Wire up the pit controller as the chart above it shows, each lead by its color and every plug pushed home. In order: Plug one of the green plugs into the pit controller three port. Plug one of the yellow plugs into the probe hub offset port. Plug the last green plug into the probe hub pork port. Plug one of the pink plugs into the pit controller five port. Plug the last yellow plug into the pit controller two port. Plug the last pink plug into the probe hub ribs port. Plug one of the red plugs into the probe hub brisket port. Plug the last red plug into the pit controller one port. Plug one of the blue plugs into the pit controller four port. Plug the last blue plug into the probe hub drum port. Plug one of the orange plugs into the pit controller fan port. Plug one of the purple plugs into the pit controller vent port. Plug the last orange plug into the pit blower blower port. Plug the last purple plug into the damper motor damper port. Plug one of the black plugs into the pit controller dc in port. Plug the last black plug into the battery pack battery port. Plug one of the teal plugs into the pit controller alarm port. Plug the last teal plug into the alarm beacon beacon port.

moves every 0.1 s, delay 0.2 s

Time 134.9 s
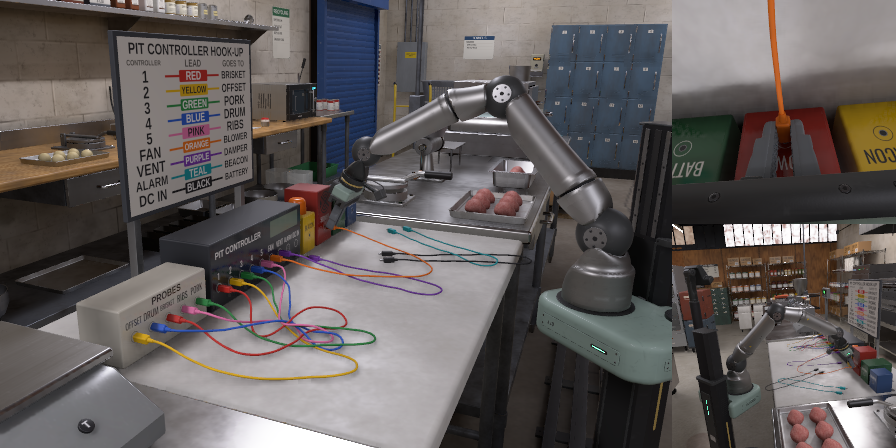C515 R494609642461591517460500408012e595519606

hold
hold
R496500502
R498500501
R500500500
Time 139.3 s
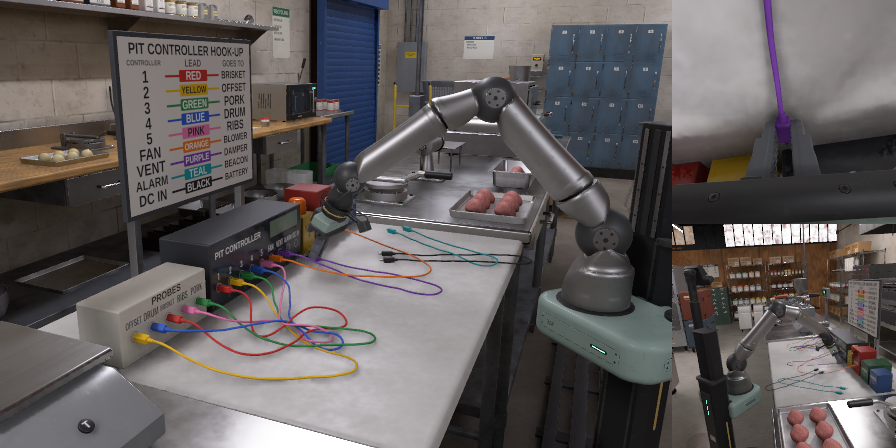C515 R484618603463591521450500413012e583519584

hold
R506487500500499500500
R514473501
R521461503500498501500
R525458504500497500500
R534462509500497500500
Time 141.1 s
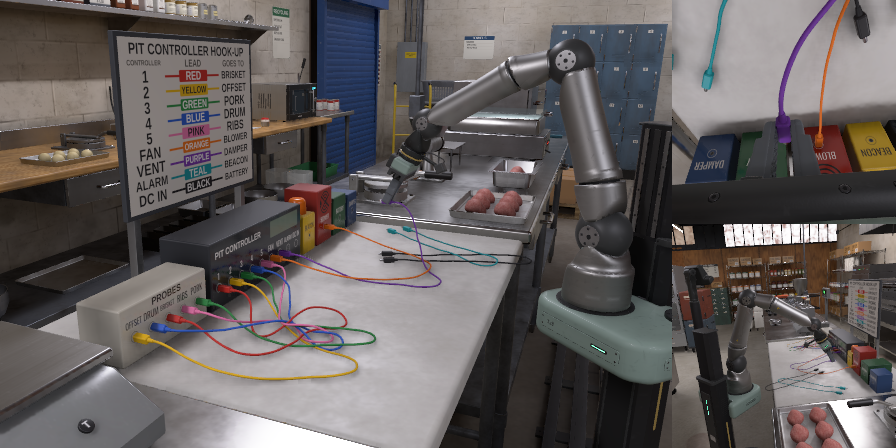C515 R532591644460590517460500408012e625499588

R503512551
R492518549
R484521546501499500500
R476524542
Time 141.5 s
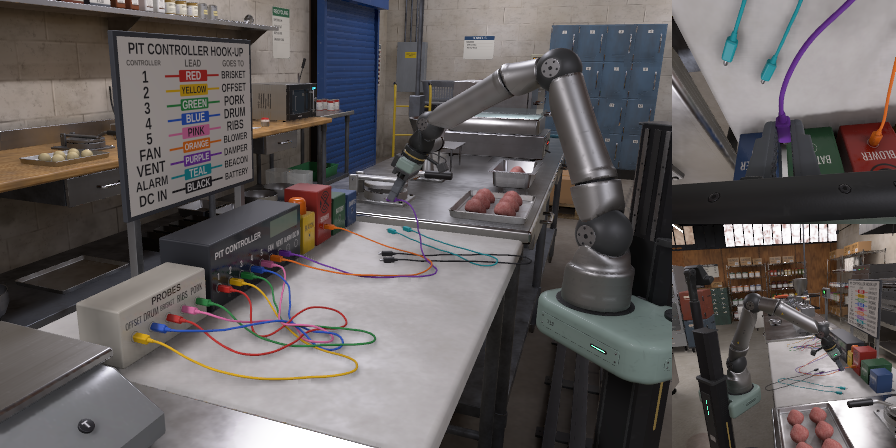C515 R536595666460590517460500408012e623504600

R471524536
R469520524
R472514515
R476509509
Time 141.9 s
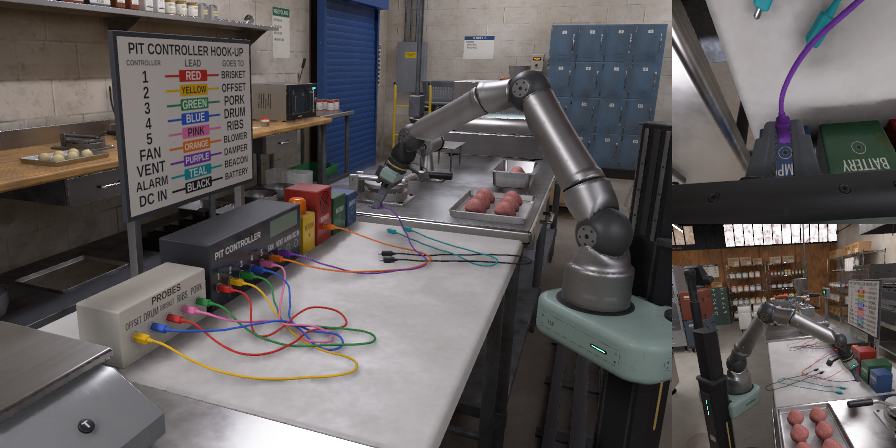C515 R526605684460590517461500408012e613516617

R481506507
R489502504
hold
hold
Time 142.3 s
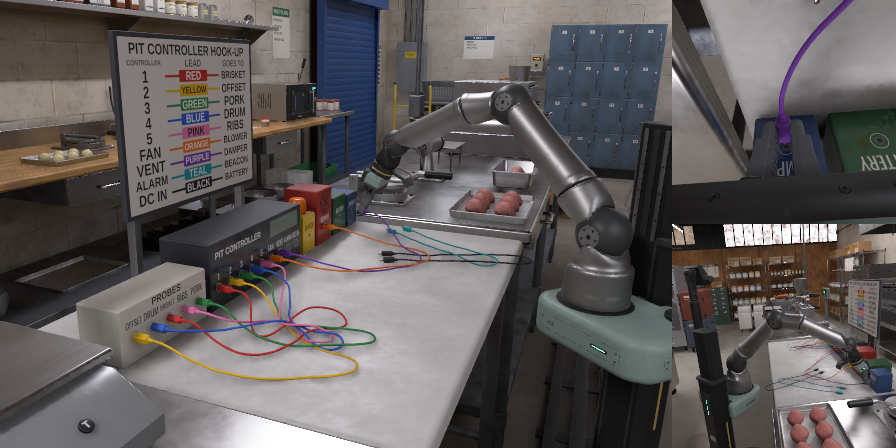C515 R516609688460590517461500408012e605525622

hold
hold
R499500500
R497500501499501500500
R496500501
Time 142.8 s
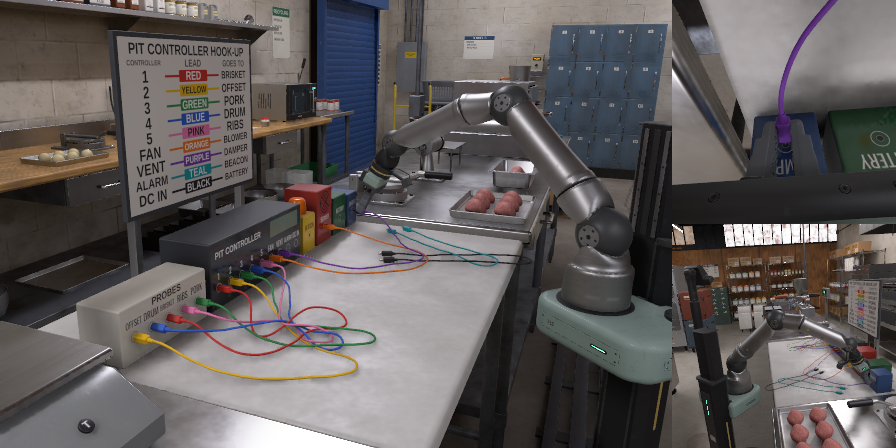C515 R516609688460590517461500408012e604525622

R495500502
R495500502
R494500502
R493500502
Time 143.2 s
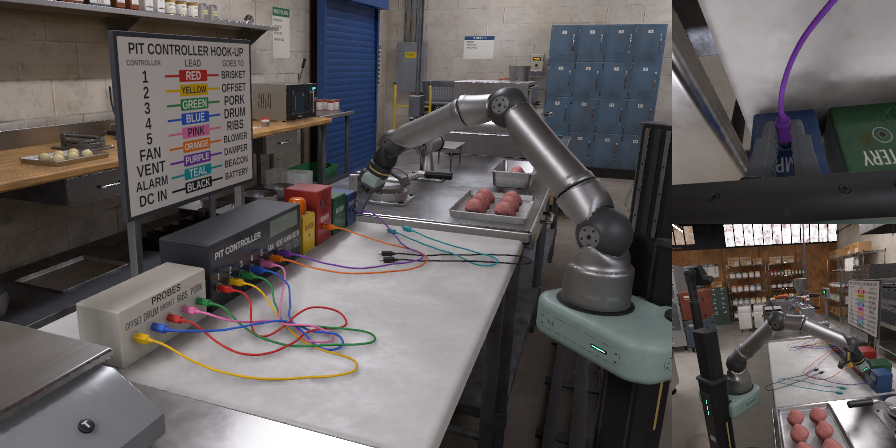C515 R515609688460590517460500408012e603527623

R493500502
R492500503
R490500503
R491500503
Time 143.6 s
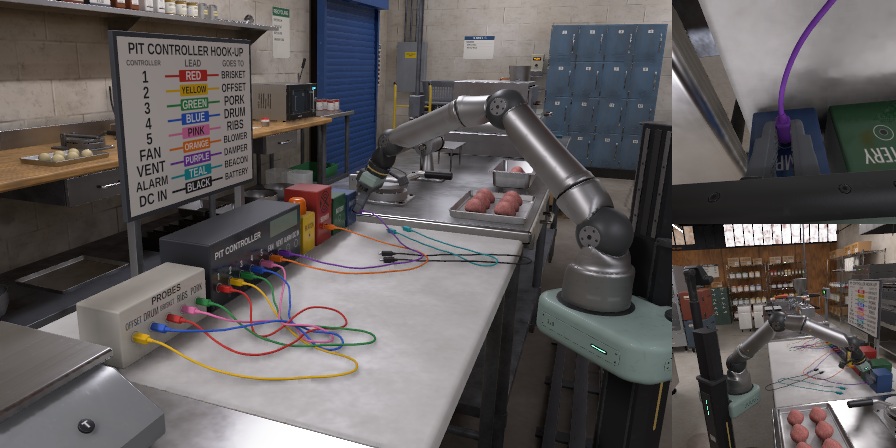C515 R514609689461591516460499408012e602528623

hold
R495500502
R497500501
R499500500
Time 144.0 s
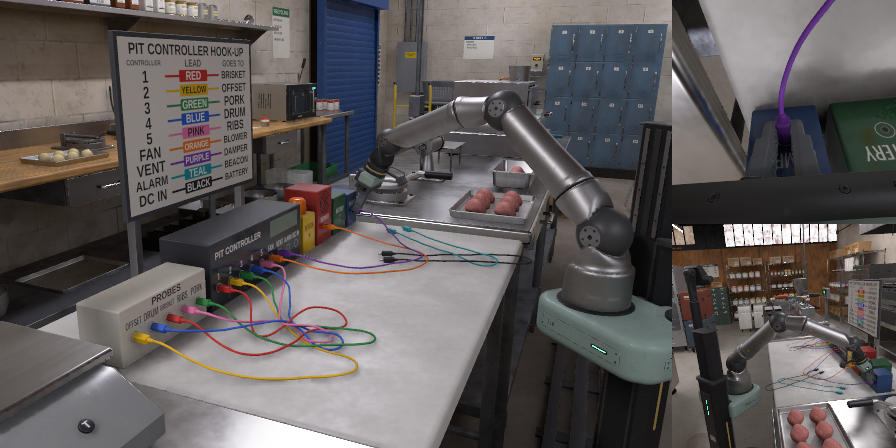C515 R513609689461591516460499408012e601529624

R500500499
hold
hold
R500500499500499500515
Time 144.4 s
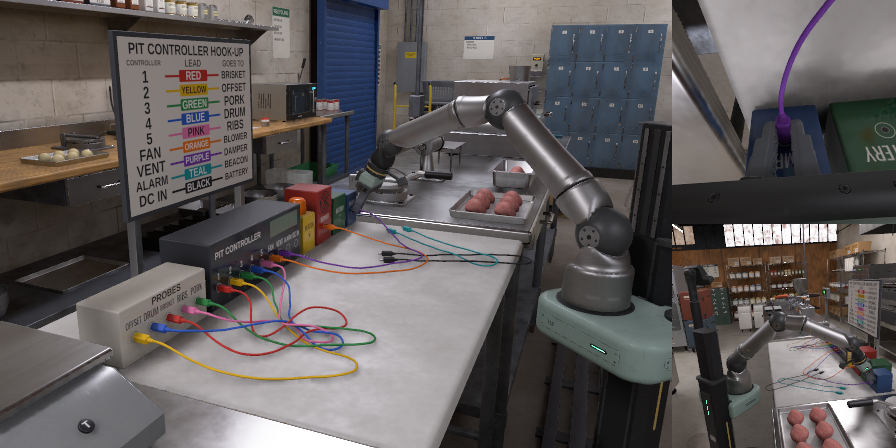C515 R513609689460590517460500408012e602528623

hold
hold
hold
R501498500
R504490498
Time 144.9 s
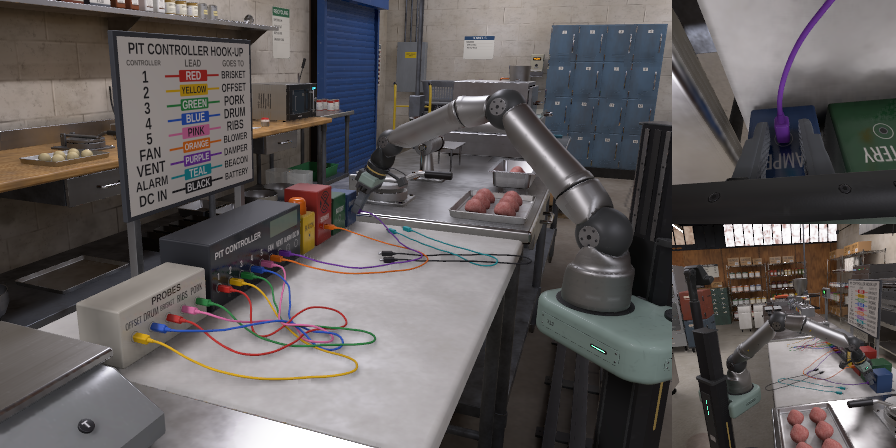C515 R513609689460590517461500408027e602528623

R508483493
R511481480500497500500e516481489
R512486465500495500500e520476484
R512492454500493500500
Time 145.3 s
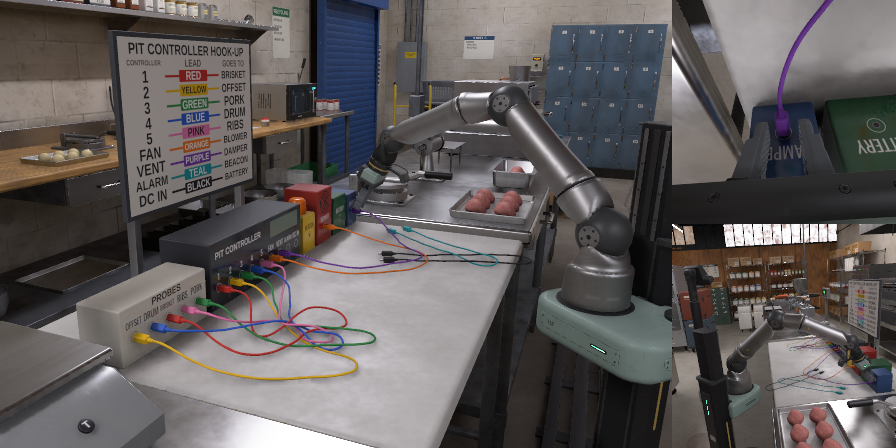C515 R515605687460590517461500408027e604525621

R510497448499491499500
R510500447499491499500
R510500446500491500500
R510500445500491500500
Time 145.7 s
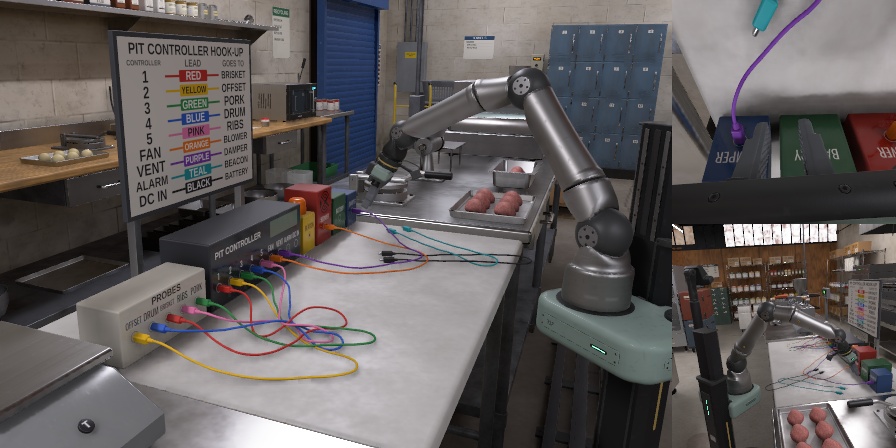C515 R520601668459590512471500404027e612514613

R510500446499491499500
R510500446499491499500
R510500446500491500500
R510501446500491500500
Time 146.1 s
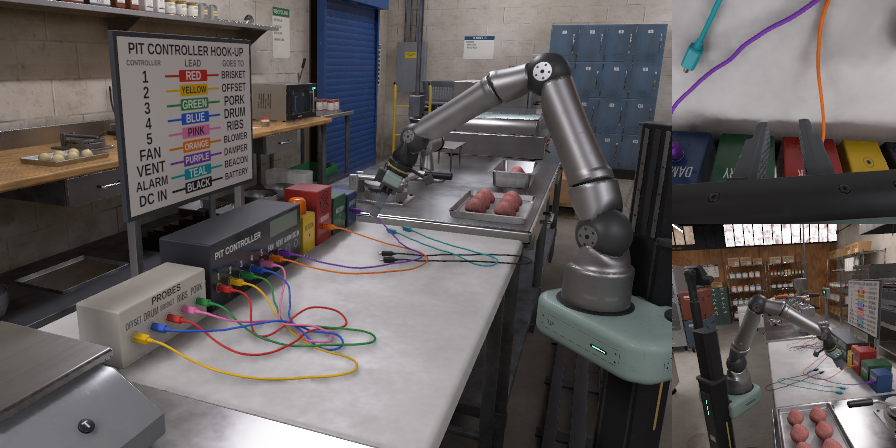C515 R524601644458590507484500401027e619505601

R510504447499491499500
R510508447499491499500
R510511450500492499500
R508510460500494500500
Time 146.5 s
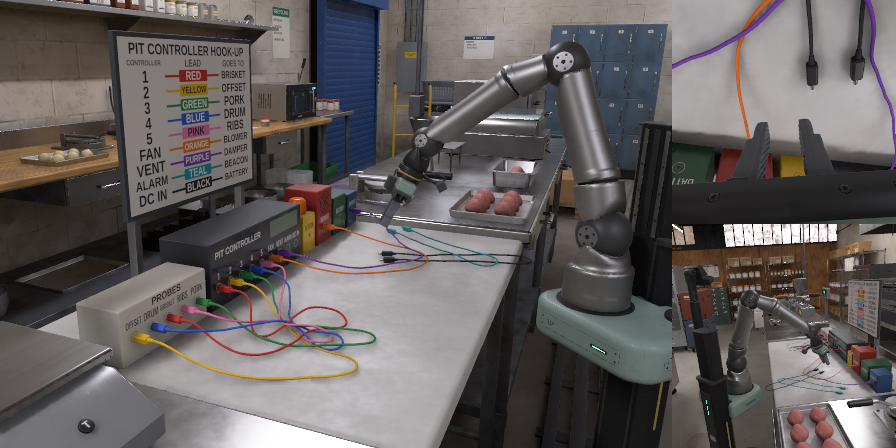C515 R529602620457590501498500400027e624500590

R506509472499495500500
R503505486
hold
hold
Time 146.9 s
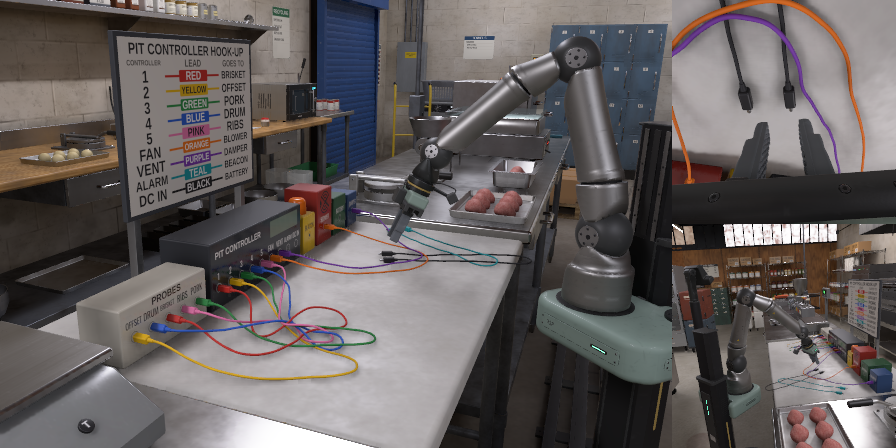C515 R532606602458591497508500400027e626498584

hold
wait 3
R500501501
hold
hold
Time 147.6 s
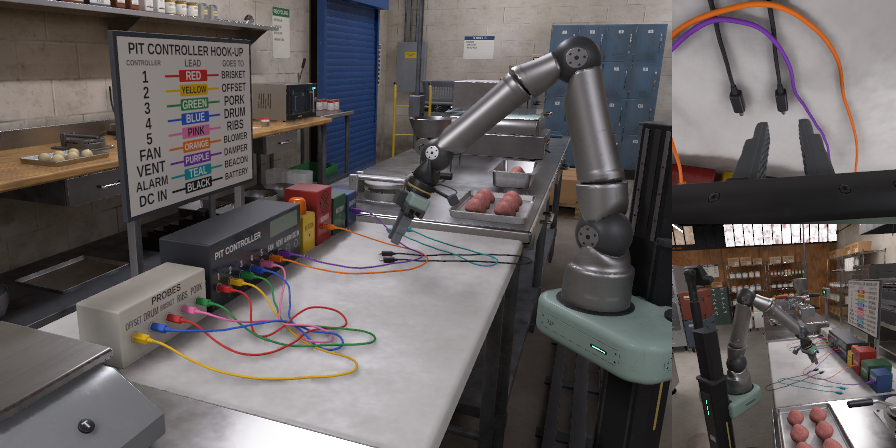C515 R532606601458591496508499400027e626498584

R499501500500500500491
R498511500
R497521499501499500500
R496522499
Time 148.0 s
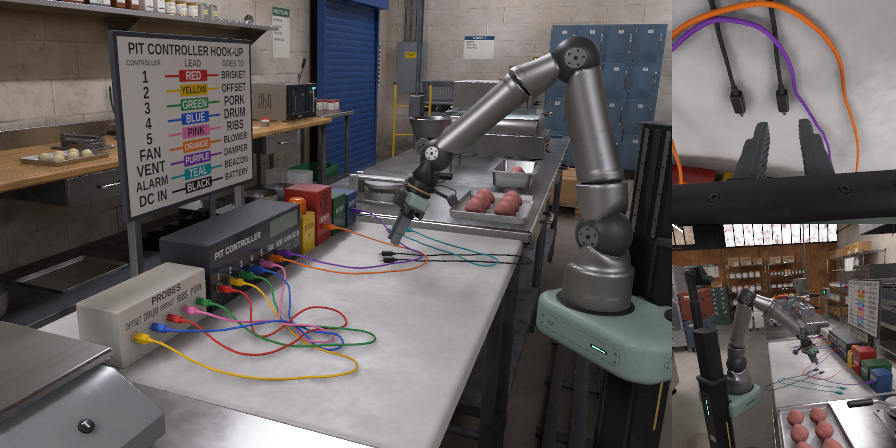C515 R532607601458591496508499400018e626498584

R497518499500499500500
R498513500500499500500
R498508500
R500504500
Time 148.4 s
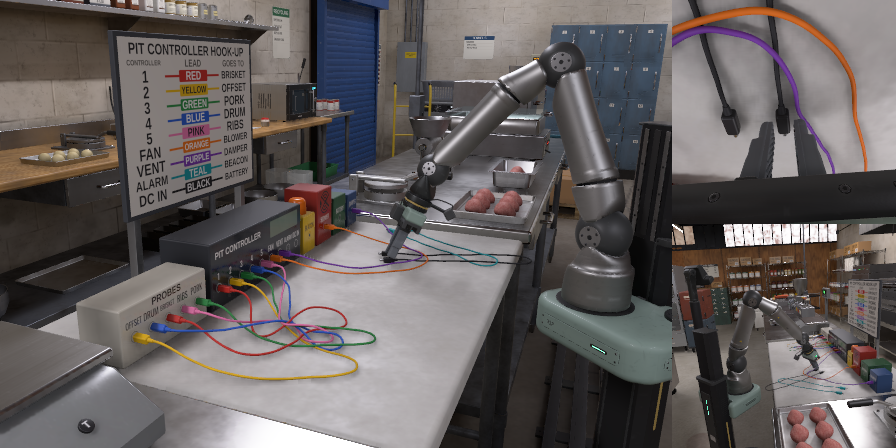C515 R531616601458591496510500400018e620501589

hold
hold
R500500500500500500482
hold
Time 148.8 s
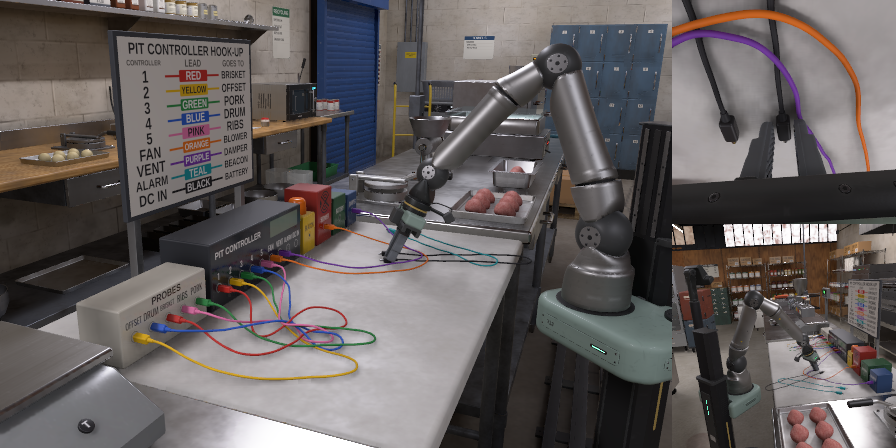C515 R531618601458591496510500401018e619502591

hold
hold
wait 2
R486495499500504500500
R472490498500508500500
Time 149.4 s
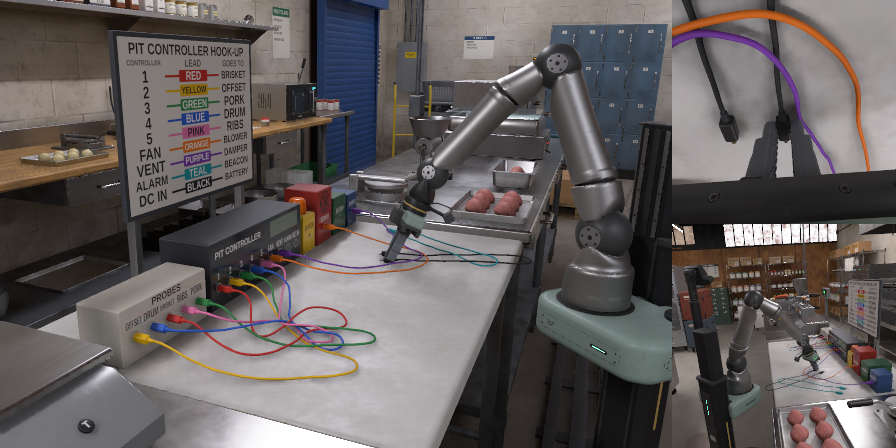C515 R531618601458591496510500401012e619502591

R460489496500512500500
R453488497500516501500
R450490496501518501500e467510483
R451490496501518501500e466512482
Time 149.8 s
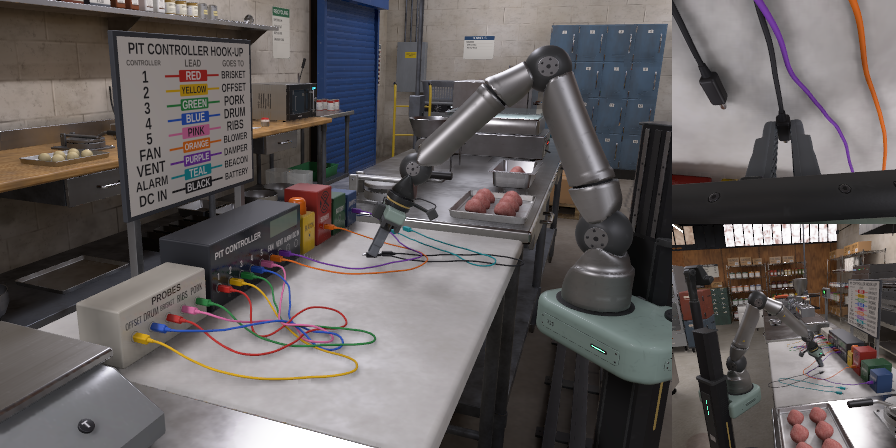C515 R517614600458591501496499400012e612503587

R450490497500517501500
R450491498500515501500
R457493501501511501500
R466495503501507501500
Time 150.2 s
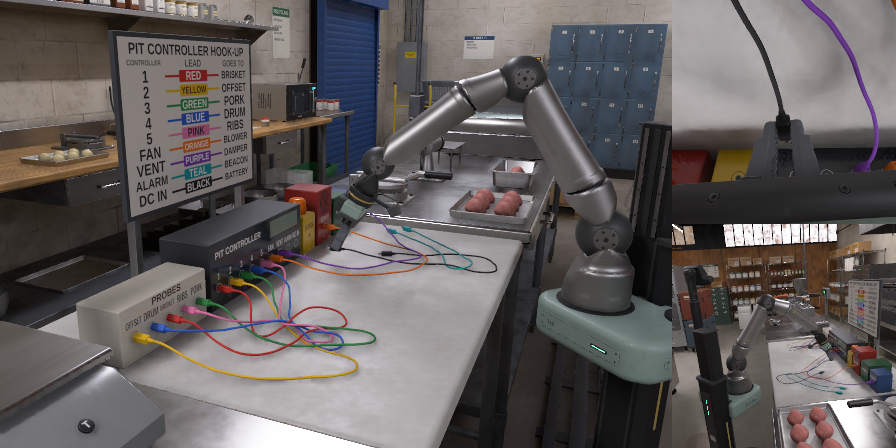C515 R495609599459590513470500405012e597508579

R475499505
R481502505500501500500
R490501503
R497500501
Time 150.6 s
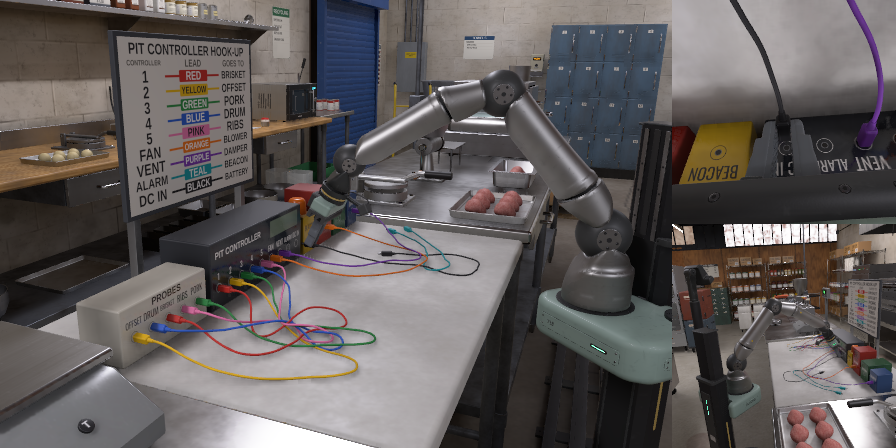C515 R481608600460590517461500408012e585516577

hold
hold
hold
R498500501
R496500502
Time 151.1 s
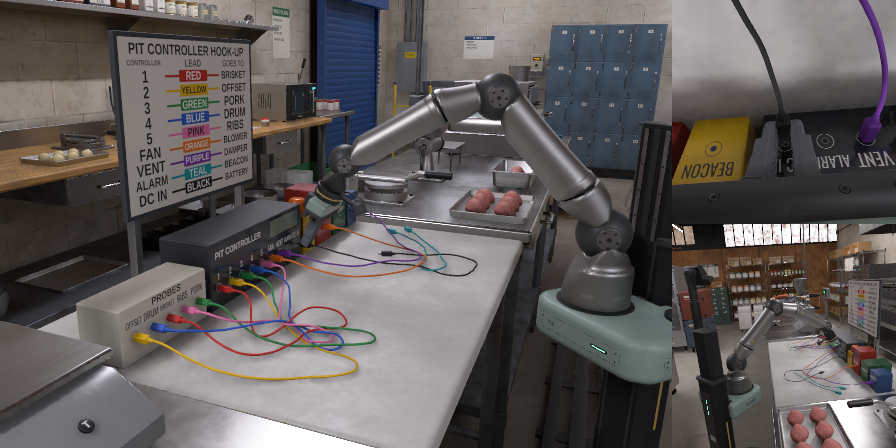C515 R479608601460590517461500408012e583518577

R496501502
R496500501499500501500
R495500502
R494500502
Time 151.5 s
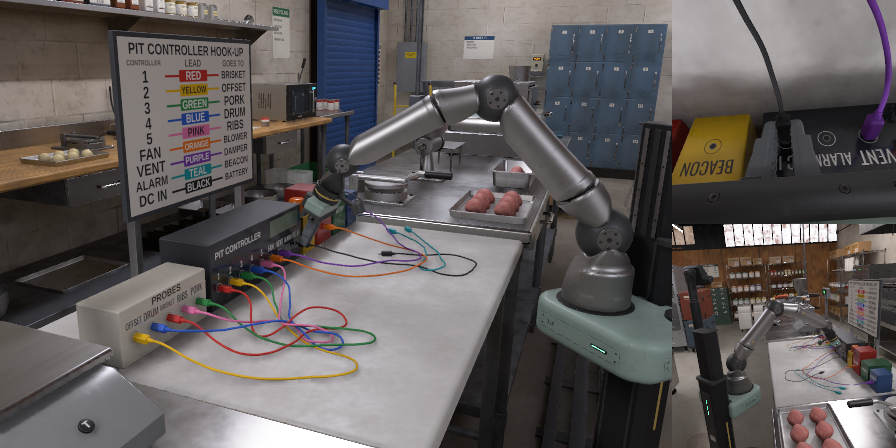C515 R478608602460590517461500408012e582518578

R493500503
R492501503
R491501503
R491501503
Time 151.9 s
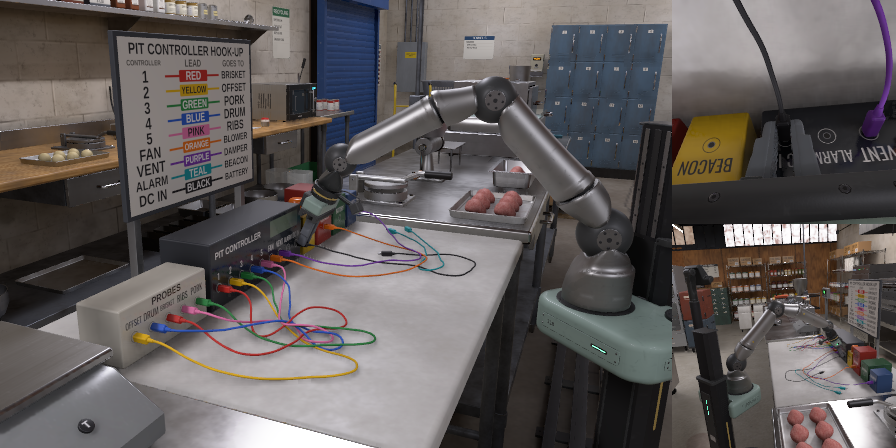C515 R477608602461591516460500408012e582519578

hold
hold
R496501502
R498501501
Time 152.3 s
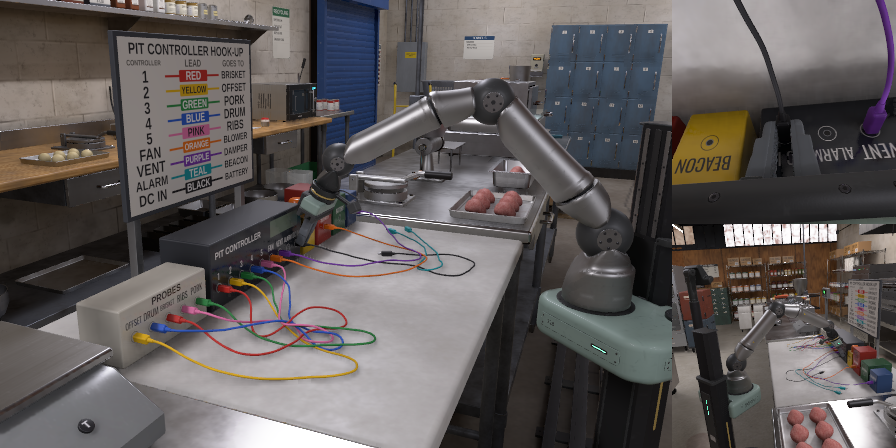C515 R476608602462591516460500408012e581520579

R499501500
hold
hold
R499501500500500500515
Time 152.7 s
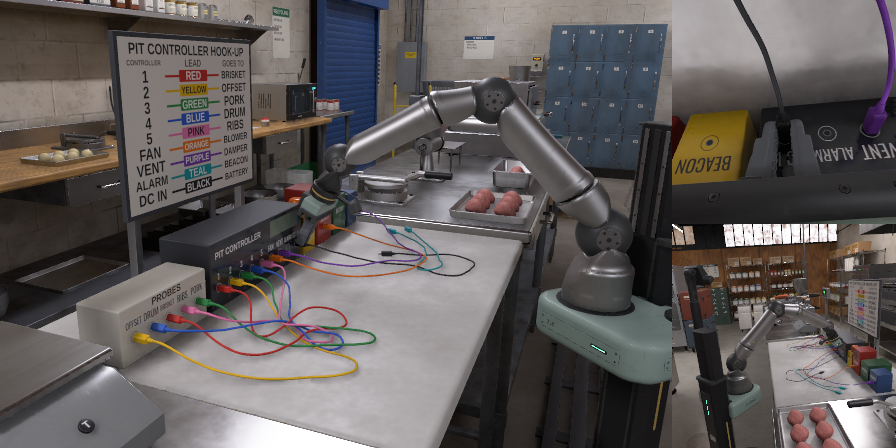C515 R476608602460590517460499408012e581520578

hold
hold
hold
R502495499
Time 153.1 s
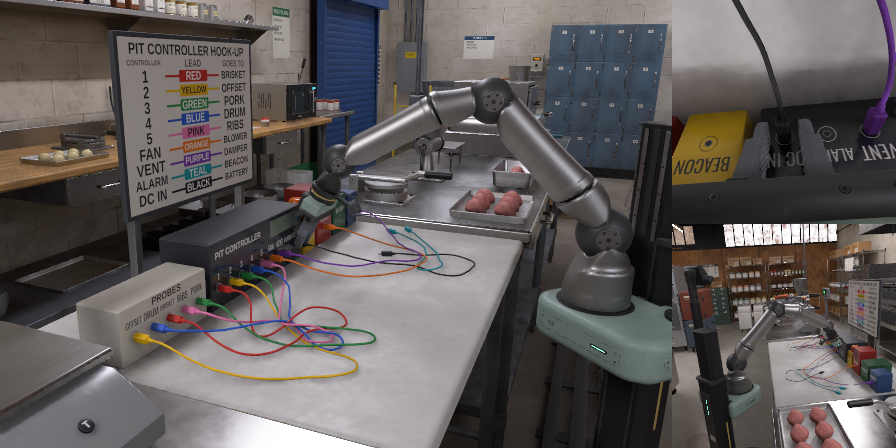C515 R476609602460590517460499408027e581520578

R506486498
R515482499500498500500
R527485502500495500500
R537490507500493500500
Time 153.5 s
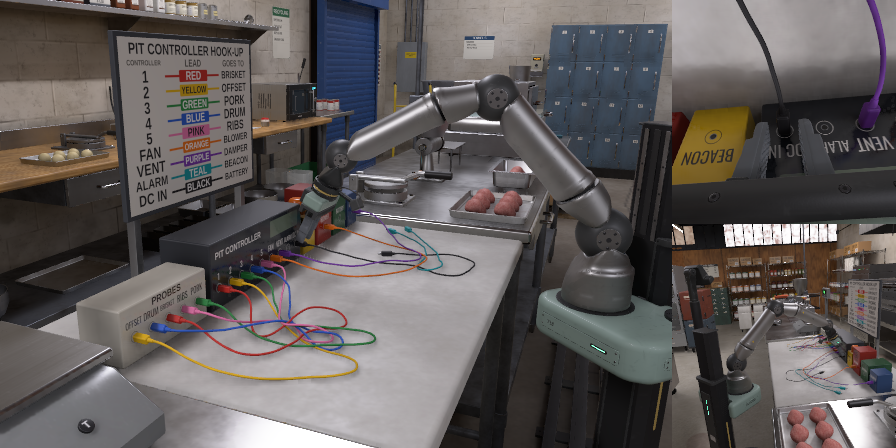C515 R478604602460590517461499408027e583518578

R543495510500491499500
R545499511500490499500
R546501511500490500500
R546502511500490499500
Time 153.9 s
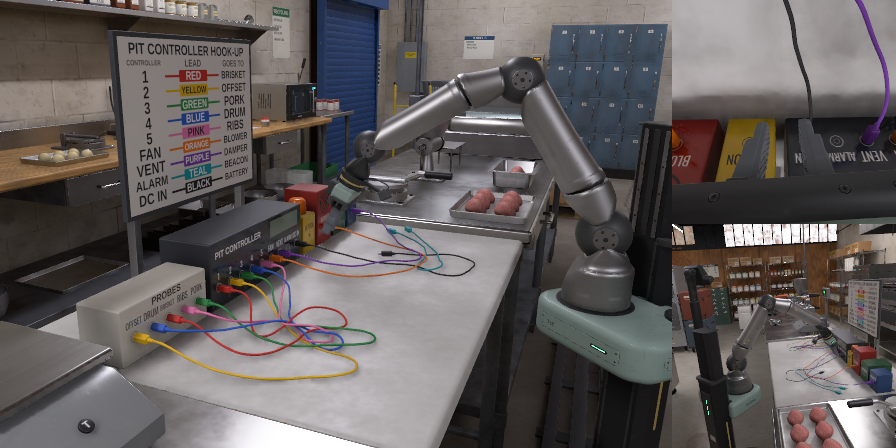C515 R495601605459590512472500404027e596509580

R546504512500490499500
R546507511500490499500
R544510511500491499500
R538511509500492499500
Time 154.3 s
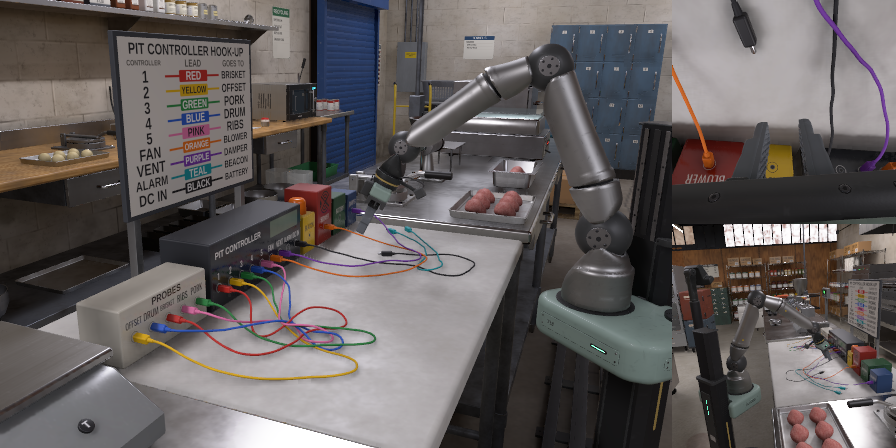C515 R515602610457590506487500401027e612502584

R529509507500493499500
R518506504
hold
R501501500500499500500
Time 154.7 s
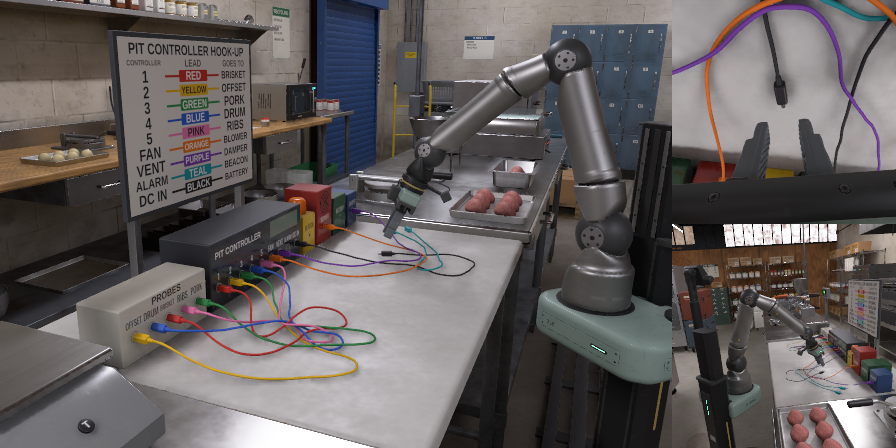C515 R531606614458591501498501400027e622499585

hold
hold
hold
R499511500499500500500
R498522500499499500500
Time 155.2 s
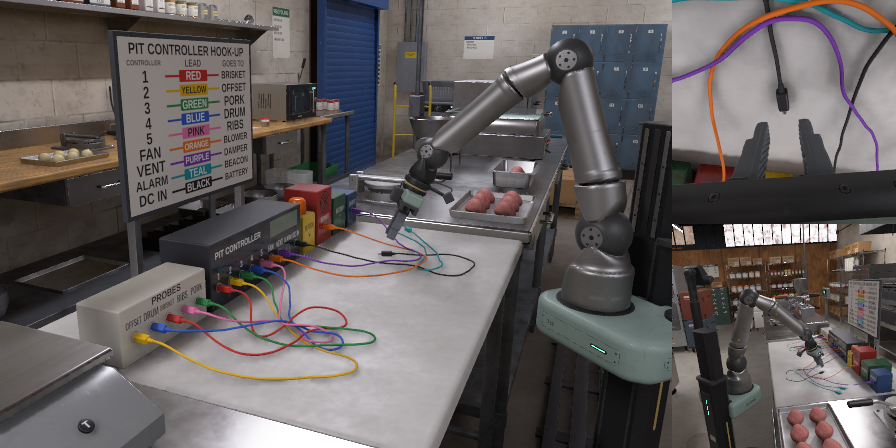C515 R531607614458591501499501400027e623499585

R497524501
R498519500500499500500
R499513500500498500500
R499508500
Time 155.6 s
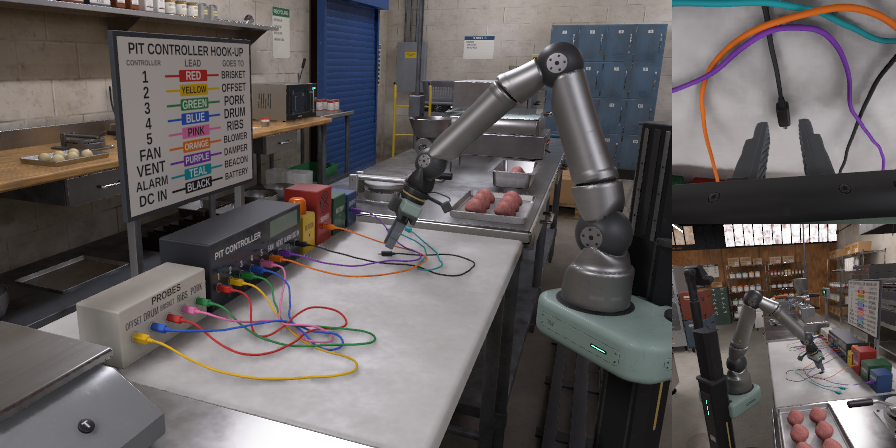C515 R531614614458591500500500400027e619501590

R500504500
hold
hold
R500500500500500500473
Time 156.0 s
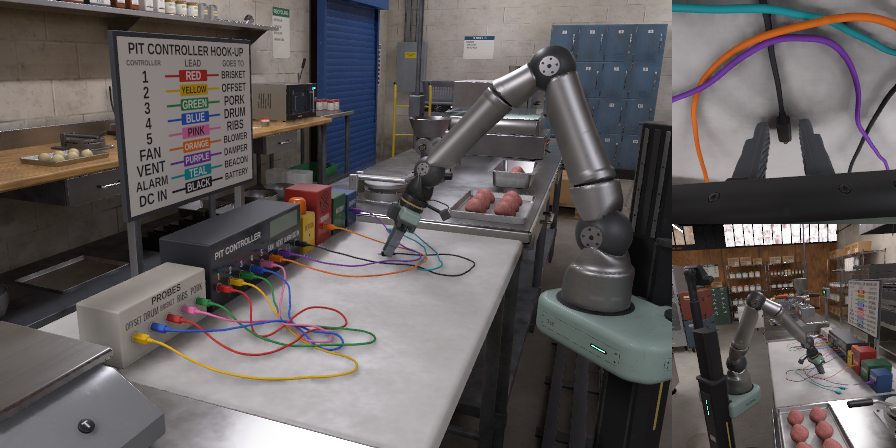C515 R530618614458591499502500400027e617503592

hold
hold
hold
hold
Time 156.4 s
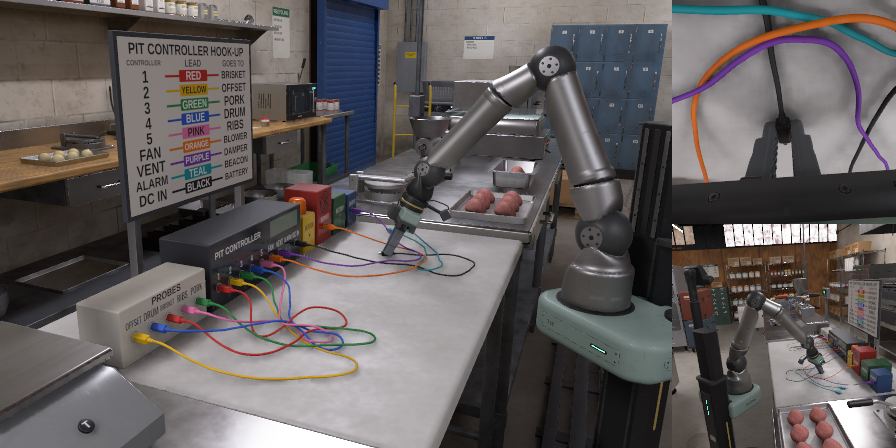C515 R530618614458591499502500400012e617503592

hold
R491492505500505500500
R481484512500510500500
R475477522500513500500
R474474532500515501500e490503498
R477475539500516501500e489505503
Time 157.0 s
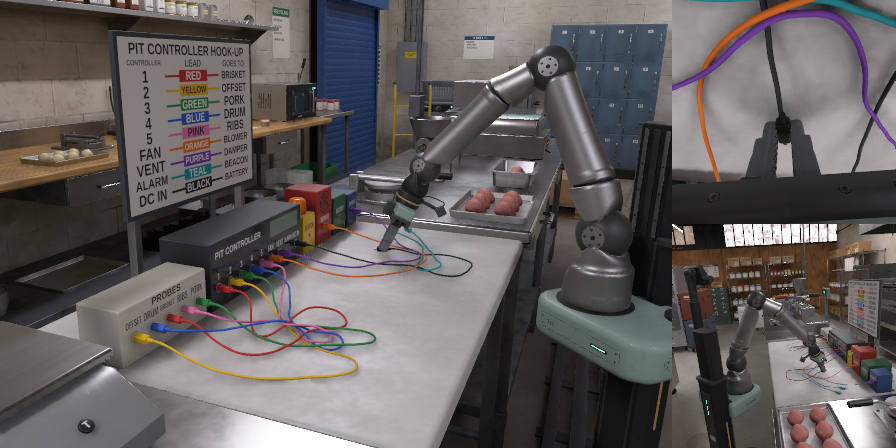C515 R526615616458591502495500400012e615503590

R481478544501515500500e487507505
R486487547501512500500
R492496551501509501500
R495503552500506501500
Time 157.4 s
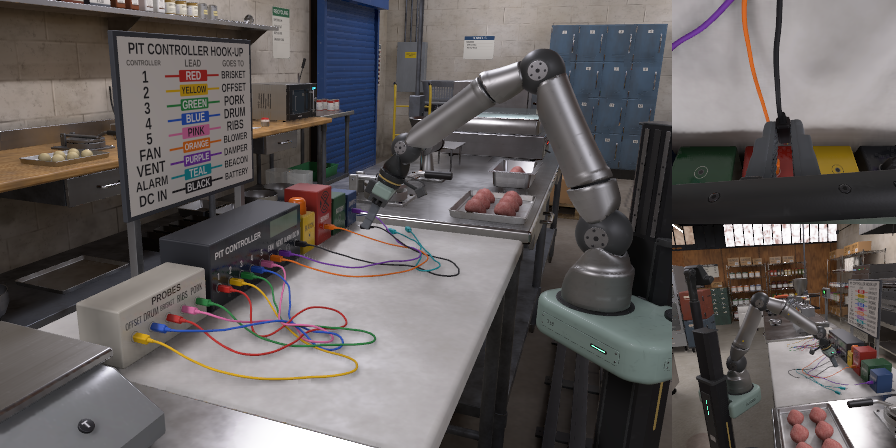C515 R516604633459591512472500404012e609505591

R495507550500505501500
R492511540
R489512529501501500500
R486510519
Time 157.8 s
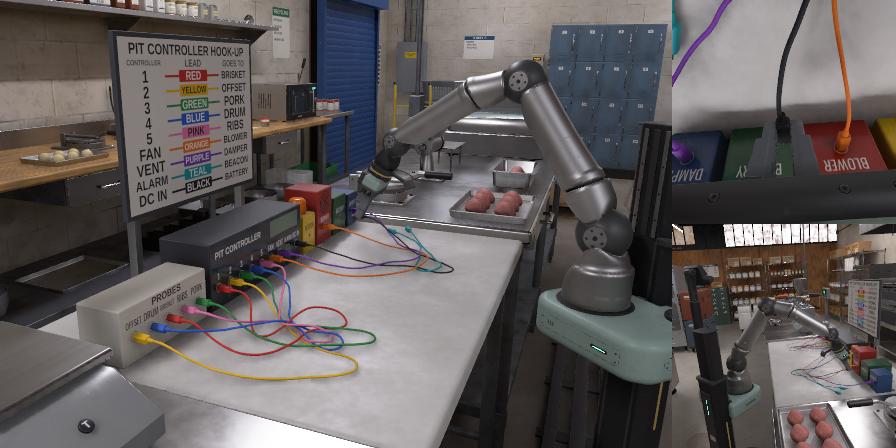C515 R513605656460590516461499408012e604511601

R486506511
R492502505
hold
R499500500
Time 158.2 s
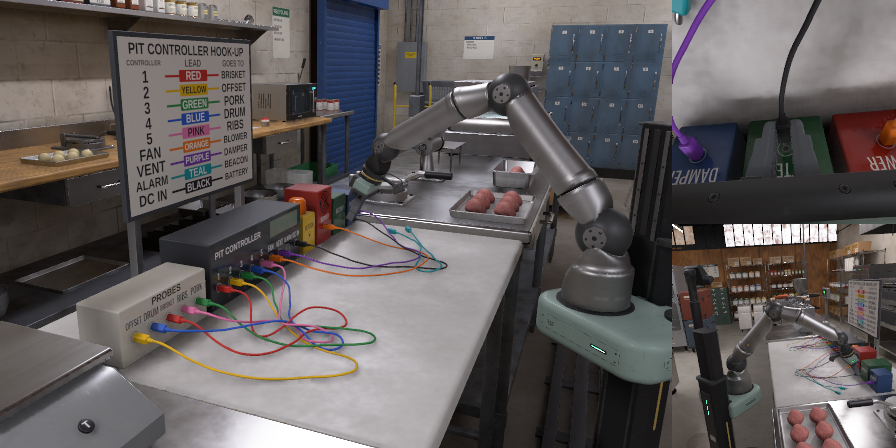C515 R507609665460590517460500408012e598518607

hold
hold
hold
R498500500
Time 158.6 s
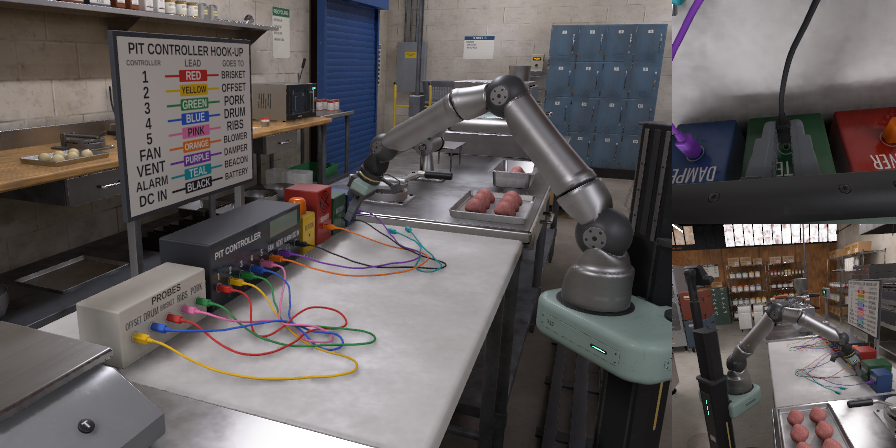C515 R507609665460590517460500408012e597519607

R496500501
R495500502
R495500502
R495500502
R494500502
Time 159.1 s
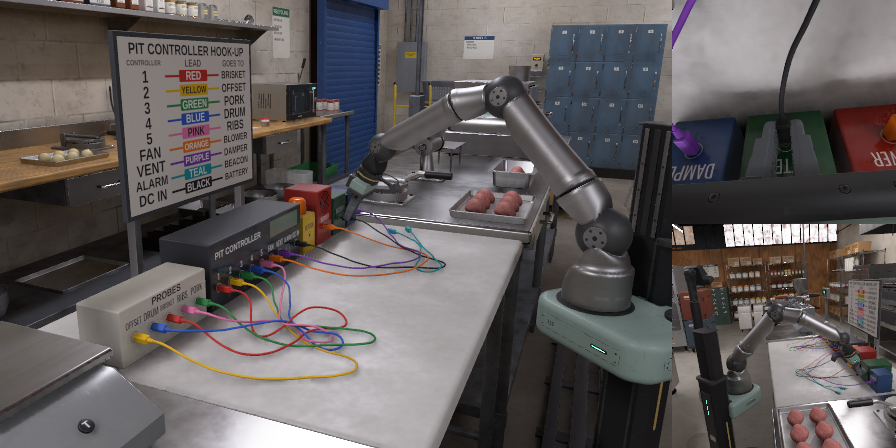C515 R506609666460590517460500408012e596520608

R493501503500500501500
R492501503
R491501503
R491501503
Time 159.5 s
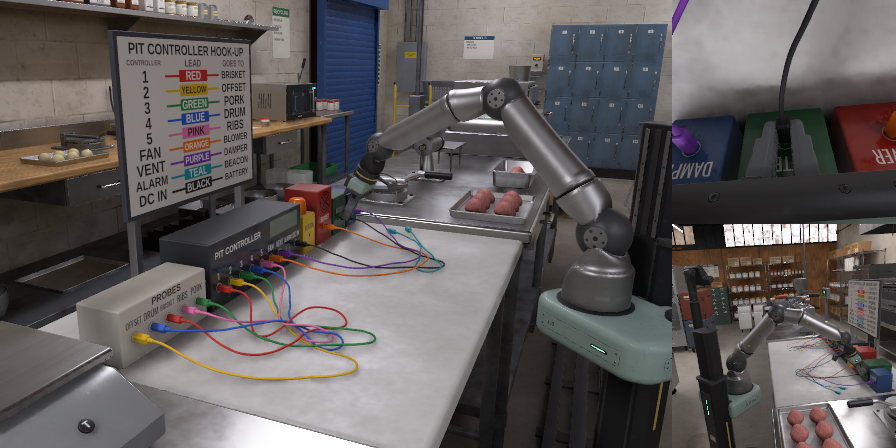C515 R505609666461591517460500408012e595521608

hold
hold
R495501502
R498501501
